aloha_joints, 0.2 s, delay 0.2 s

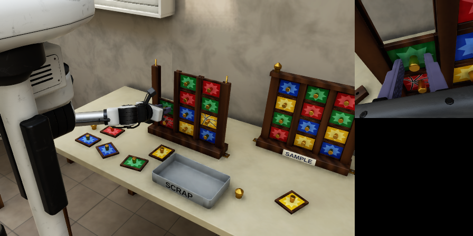R joints -83 65 108 125 8 -49 106, 798 73 131, 96 0 -29, 0 -100 0, 31. Torso joints 650. Base. Camera -96 -553 697, 74 46 -49, 54 -84 2
[-1.441, 1.133, 1.888, 2.187, 0.133, -0.854, 1.854, 0.28, 0.650, 0.000, 0.000, 0.000]

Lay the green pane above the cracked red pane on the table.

[-1.442, 1.134, 1.889, 2.188, 0.133, -0.854, 1.854, 0.00, 0.650, 0.000, 0.000, 0.000]
